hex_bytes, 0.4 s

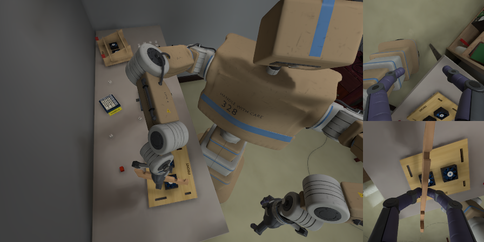R -47 648 149, 0 100 0, 14 0 99, 3, tips 0 -9 145, 0 10 146. L 311 680 26, 0 100 0, -59 0 -81, 74, tips 0 46 146, 0 -45 147. Base. Camera 841, 4 85 52, 100 -4 0

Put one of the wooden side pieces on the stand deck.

5FE64EAFE7AC84F4CAFFF8008008008008008008058038028008008006878008008008008008008007FE7FE
